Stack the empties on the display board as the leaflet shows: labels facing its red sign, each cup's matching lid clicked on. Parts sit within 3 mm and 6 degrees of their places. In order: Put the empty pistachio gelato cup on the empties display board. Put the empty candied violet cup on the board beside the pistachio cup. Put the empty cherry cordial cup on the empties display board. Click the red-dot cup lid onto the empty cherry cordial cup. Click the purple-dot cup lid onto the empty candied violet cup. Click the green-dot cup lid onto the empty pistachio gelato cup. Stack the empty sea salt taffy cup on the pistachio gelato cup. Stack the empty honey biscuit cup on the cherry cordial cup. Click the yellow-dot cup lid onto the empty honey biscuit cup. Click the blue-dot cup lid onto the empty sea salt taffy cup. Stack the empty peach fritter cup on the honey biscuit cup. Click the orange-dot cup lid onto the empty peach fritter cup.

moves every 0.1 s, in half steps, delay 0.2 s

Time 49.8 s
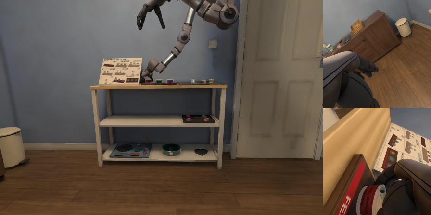C511 R469516654521569569405499530056t515510624i524580625m505582626r489541561l473538556e545432610 L489442481500600500600500498096t515512623i526395624m505394625r484394622l460398603e583433483

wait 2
Rt501502500i500499500m500499500
R500500500t501500500i500499500m500499500
Rt500499500i500501500m500501500
hold
Rt500499500i500502500m500502500
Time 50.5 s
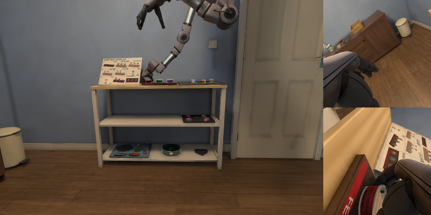C511 R469517654521569569405499530058t514508624i524581625m505582626r489541561l473538556e544432610 L489442481500600500600500498096t515512623i526395624m505394625r484394622l460398603e583433483

Rt500499500i500502500m500502500
Rt500495500i500505500m500505500
Rt500492500i501510500m500508500r500499502l500499502
Rt501492500i501510500m500509500r500499504l500499503
Rt501496500
Ri500503500r500500503l500500502
hold
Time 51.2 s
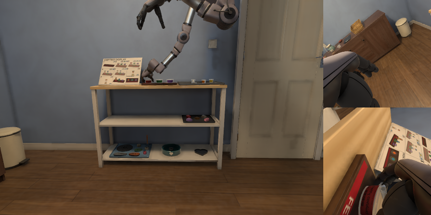C511 R469517654521569569405499530075t514501624i525591626m505591626r489540563l473538557e544432610 L489442481500600500600500498096t515512623i526395624m505394625r484394622l460398603e583433483

R500494500
R500484500
R501468501497502500500
R503448503496504502500
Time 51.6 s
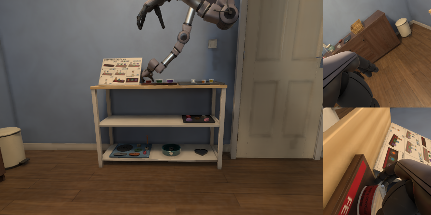C511 R469516654521569569405499530079t515500624i525594626m505594626r489540566l473538559e544432610 L489442481500600500600500498096t515512623i526395624m505394625r484394622l460398603e583433483

R518444516490510505500
R542458537483520507500
R560476556479524508500
R566492558477526511500
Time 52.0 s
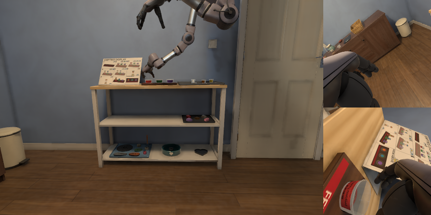C511 R472506656523574563407499536079t515500624i525594626m505594626r489540566l473538559e554434609 L489441481500600500600500498096t515512623i526395624m505394625r484394622l460398603e583432482

R570502560475528513500
R569506561477528514500
R569508561480528514500
R570508560481526515500
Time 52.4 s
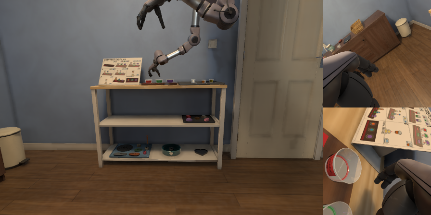C511 R486505668527586544416499554079t515500624i525594626m505594626r489540566l473538559e567435618 L489442481500600500600500498096t515512623i526395624m505394625r484394622l460398603e583432482

R570508560480526517500
R572510561481526518500
R570510562483528519500
R572510558483526519500
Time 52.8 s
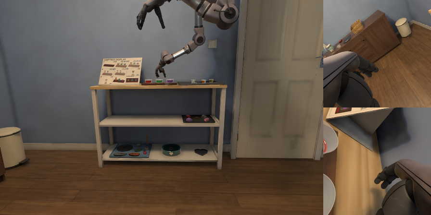C511 R501507680522594524428499570079t515500624i525594626m505594626r489540566l473538559e579431631 L489442481500600500600500498096t515512623i526395624m505394625r484394622l460398603e583432482

R573510559483526522500
R573512559486526522500
R566516553487524521500
R552520544490520518500
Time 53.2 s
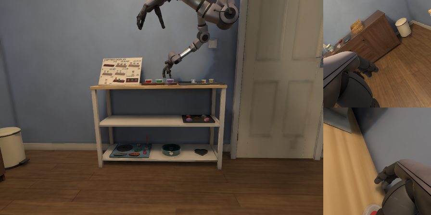C511 R517510693510599509444499583079t515500624i525594626m505594626r489540566l473538559e592423644 L489442481500600500600500498096t515512623i526395624m505394625r484394622l460398603e583432482

R534518528494514510500
R516510512
hold
R500500500500500500500
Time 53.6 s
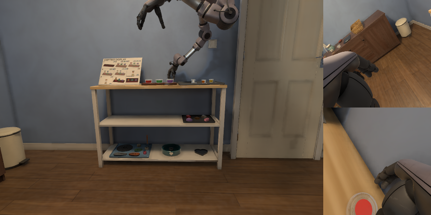C511 R526514700501600501455499589079t515500624i525594626m505594626r489540566l473538559e597418650 L489442481500600500600500498096t515512623i526395624m505394625r484394622l460398603e583432482

hold
Rt500503500i500497500m500497500
R499502499t500505500i499494500m500496500
R499504499t500505500i500496500m500495500
R500506500t500505500i500496500m500495500
R500508500501500501500t500505500i500496500m500495500
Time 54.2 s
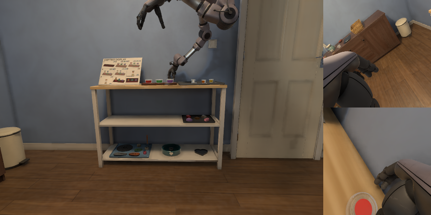C511 R526514700500600501455499589074t515502624i525591626m505592626r489540566l473538559e597418650 L489442481500600500600500498096t515512623i526395624m505394625r484394622l460398603e583433483

R500508500t500501500i500501500m500500499
R501510499t500508500i500497500m500496499r500500499
R500510500t500501500i500499500m500499500r500500501
R499510499t500505500i500497500m500497500r500501500
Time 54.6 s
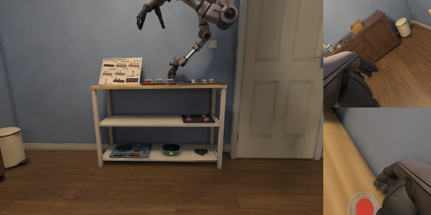C511 R526515700500600502455498589064t515508624i524587626m505586625r489540566l473538559e596419649 L489442481500600500600500498096t515512623i526395624m505394625r484394622l460398603e583433483

R500510500t500498500m500500501r500500501
R500516500t500498500
R500522500m500501500
R500522500
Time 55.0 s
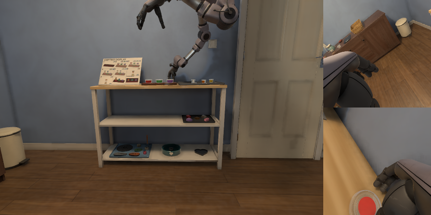C511 R526518700500600502455498589058t515511624i524585626m505584625r489541566l473538559e595420648 L489442481500600500600500498096t515512623i526395624m505394625r484394622l460398603e583433483

R500516500
R500508500
hold
hold
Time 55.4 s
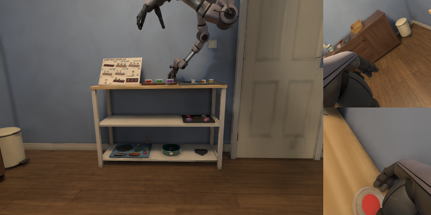C511 R526522700500600502455498589061t515509624i524585626m505585625r489540566l473538559e591422646 L489442481500600500600500498096t515512623i526395624m505394625r484394622l460398603e583433483

Rt500504500i500497500m500497500
Rt500505500i500496500m500495500
Rt500505500i500496500m500495500
Rt500505500i500495500m500495500
Ri500495500m500495500
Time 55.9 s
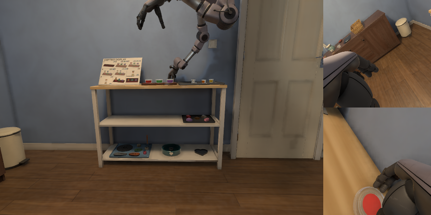C511 R526522700500600502455498589057t515510624i524582626m505582625r489540566l473538559e591422646 L489442481500600500600500498096t515512623i526395624m505394625r484394622l460398603e583433483

Ri500495500m500498500
Rt501505500i500495500m500500499
Ri499494500
Rt501502500i500499500m500499500
Rt501506500i500497499m500497500r500500499l500500499
Rt501510500i500495499m500495500r500500497l500500497
Rt501511499i500494499m500495499
Rt501512499m500494499r500500497
Rr500500497l500500498
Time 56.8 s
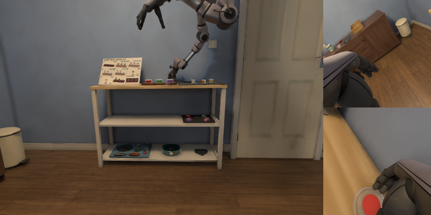C511 R526522700500600502455498589053t515511624i523578625m505580625r489540565l473538558e591422646 L489442481500600500600500498096t515512623i526395624m505394625r484394622l460398603e583433483

Rr500500497l500500498
Rr500500497l500500498
Rr500500497l500501498
hold
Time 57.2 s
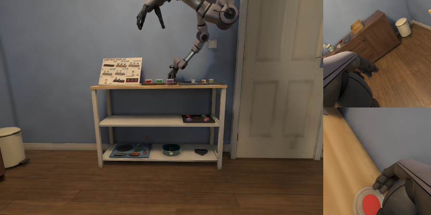C511 R526522700500600502455498589053t515511624i523578625m505580625r489540561l473538555e591422646 L489442481500600500600500498096t515512623i526395624m505394625r484394622l460398603e583433483

R501502499r500501497l500501498
hold
hold
R501500499r500501499l500501499
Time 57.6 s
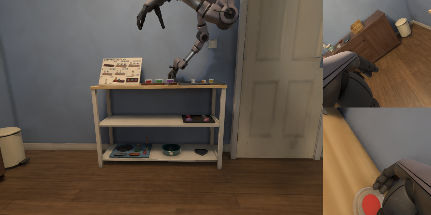C511 R526522700500600502455498589053t514511624i523578625m505580625r488540558l473539553e591422646 L489442481500600500600500498096t515512623i526395624m505394625r484394622l460398603e583433483

hold
R501498501
hold
R497486497
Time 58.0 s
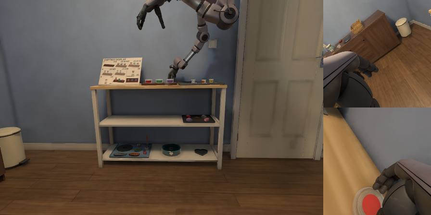C511 R526522700500600502455498589053t514511624i523578625m505580625r488542556l472540551e591422646 L489442481500600500600500498096t515512623i526395624m505394625r484394622l460398603e583433483

R487468491500504500500
R470456476500510500500
R445458457500516500500
R428466442500520500500
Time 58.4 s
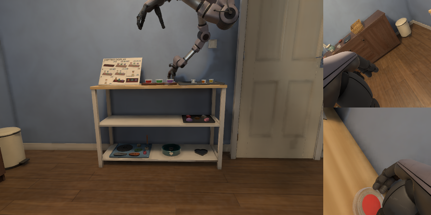C511 R524517699500600502457498590053t514511624i523578625m505580625r488542556l472540551e594421647 L489442481500600500600500498096t515512623i526395624m505394625r484394622l460398603e583433482

R418472436500520500500
R420478437500520500500
R420478437500520500500
R420478437500520500500
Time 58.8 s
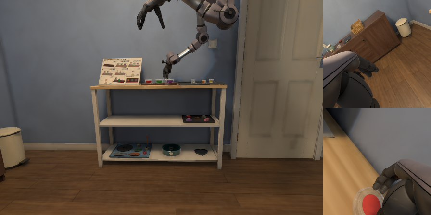C511 R509510687500600502470498595053t514511624i523578625m505580625r488542556l472540551e589426641 L489442481500600500600500498096t515512623i526395624m505394625r484394622l460398603e583433483

R421480438499520499500
R420480437499520499500
R418478438500520500500
R420480437500520500500
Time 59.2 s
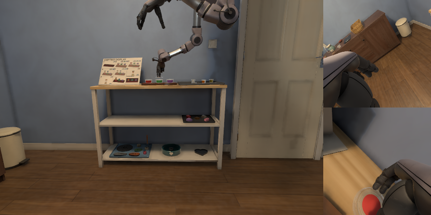C511 R492505673500600501485499599053t514511624i523578625m505580625r488542556l472540551e574432629 L489442481500600500600500498096t515512623i526395624m505394625r484394622l460398603e583433483

R420484437500520500500
R431496445500518500500
R448510459500514500500
R470514476500508500500
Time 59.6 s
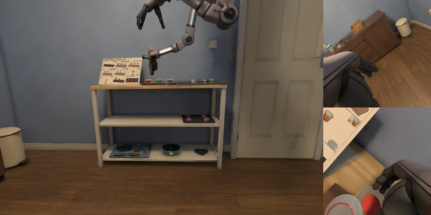C511 R475501660500600502500498600053t514511624i523578625m505580625r488542556l472540551e555434617 L489442481500600500600500498096t515512623i526395624m505394625r484394622l460398603e583433483

R488508492
hold
hold
hold
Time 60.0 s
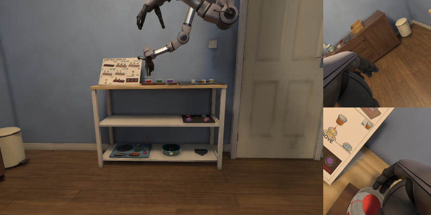C511 R469503656500600502505498600053t514511624i523578625m505580625r488542556l472540551e544432612 L489442481500600500600500498096t515512623i526395624m505394625r484394622l460398603e583433483

hold
hold
hold
R501500501
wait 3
R500514500
R499526501500502500500
R499526499
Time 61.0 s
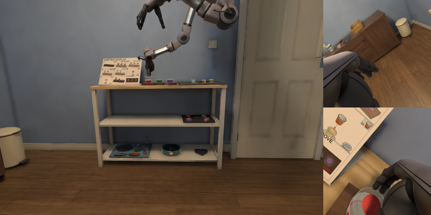C511 R469503656500600502505498600053t514511624i523578625m505580625r488542556l472540551e545432612 L489442481500600500600500498096t515512623i526395624m505394625r484394622l460398603e583433483

R499518499500500500500
R500510500
hold
hold
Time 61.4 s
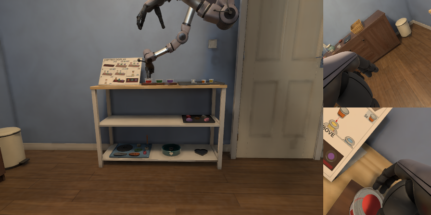C511 R469509656500600502506498600053t514511624i523578625m505580625r488542556l472540551e542431612 L489442481500600500600500498096t515512623i526395624m505394625r484394622l460398603e583433483

R500500500
hold
R500502500
R499504501
R499506501
R500506500
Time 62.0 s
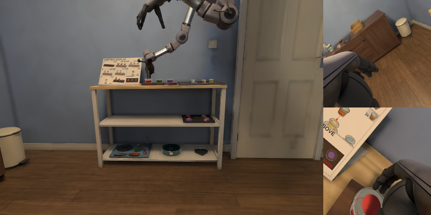C511 R469509656500600502506498600053t514511624i523578625m505580625r488542556l472540551e542431612 L489442481500600500600500498096t515512623i526395624m505394625r484394622l460398603e583433483

hold
hold
R500502500
hold
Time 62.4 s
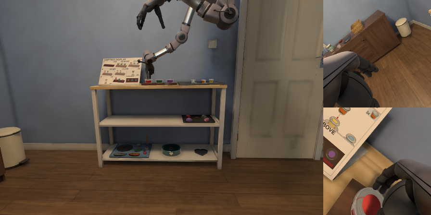C511 R469510656500600502506498600053t514511624i523578625m505580625r488542556l472540551e541431612 L489442481500600500600500498096t515512623i526395624m505394625r484394622l460398603e583433483

R501504499
R505510497
R508518497
R512524495
R514526493
hold
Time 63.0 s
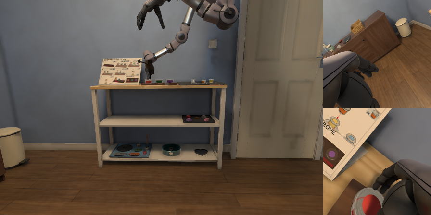C511 R469510656500600502506498600053t514511624i523578625m505579625r488542556l472540551e541431612 L489442481500600500600500498096t515512623i526395624m505394625r484394622l460398603e583432483

R511520494
R508512494
R505506497
R501500499
R500498500
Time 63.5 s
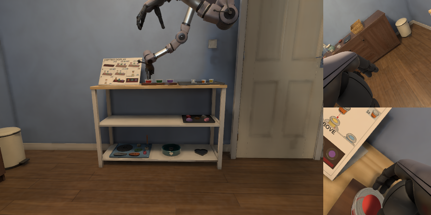C511 R469511656500600502506498600053t514511624i523578625m505580625r488542556l472540551e541431612 L489442481500600500600500498096t515512623i526395624m505394625r484394622l460398603e583433483

hold
hold
hold
hold
R499498499
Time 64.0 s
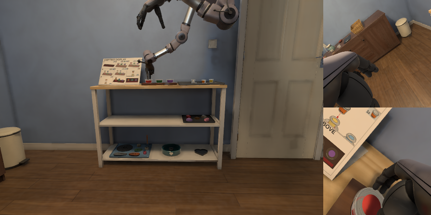C511 R469510656500600502506498600053t514511624i523578625m505580625r488542556l472540551e541431612 L489441481500600500600500498096t515512623i526395624m505394625r484394622l460398603e583433483

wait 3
Rt501511499i500495499m500496499r500501500
Rt501504500i500501500m500501500r500499504l500499503
Rt501497500i501508500m500506500r500499505l501498507
Rt501494500i501509500m500508500r500497507
Ri501508500m500507500r500499507l500499505
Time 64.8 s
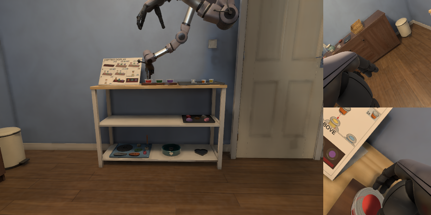C511 R469510656500600502506498600053t514511624i523578625m505580625r488542557l472539552e541431612 L489442481500600500600500498096t515512623i526395624m505394625r484394622l460398603e583433483

Rm500503500
Ri500501500
hold
R500494500
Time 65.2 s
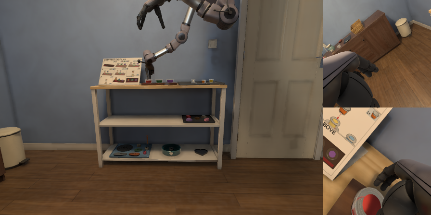C511 R469510656500600502506498600067t515506624i524588625m505588625r489540565l473537559e541431612 L489442481500600500600500498096t515512623i526395624m505394625r484394622l460398603e583433483

R500484500
R510476498500498500500
R529470494500496500500
R559476488500494500500
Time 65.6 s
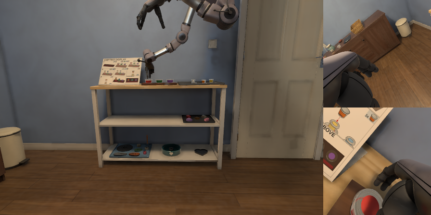C511 R469508656500600502506498600067t515505624i524588625m505588625r489540566l473537559e542431612 L489442481500600500600500498096t515512623i526395624m505394625r484394622l460398603e583433483

R585490482500492500500
R603502477500490497500
R609510476500490497500
R608510478500490500500
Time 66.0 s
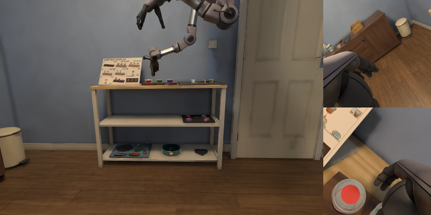C511 R483503653500600502501498600067t515505624i524588625m505588625r489540566l473537559e557434611 L489442481500600500600500498096t515512623i526395624m505394625r484394622l460398603e583433482

R606510477500490500500
R608512475500490500500
R603512477500492500500
R606510477500490500500
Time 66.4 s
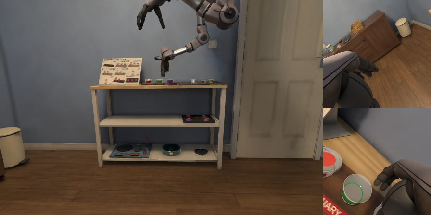C511 R506505648501600502493498600067t515505624i524588625m505588625r489540566l473537559e582434608 L489442481500600500600500498096t515512623i526395624m505394625r484394622l460398603e583432482

R609510476500490500500
R608510478500490500500
R602512478500490500500
R591516479499492499500
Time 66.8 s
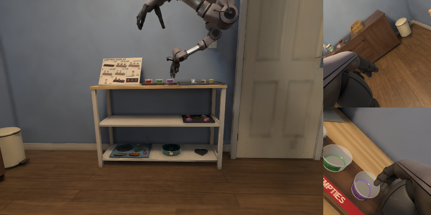C511 R529508643501600502486498599067t515505624i524588625m505588625r489540566l473537559e604428604 L489442481500600500600500498096t515512623i526395624m505394625r484394622l460398603e583433482

R570522484499494499500
R542518492500496500500
R518508497
R504502498
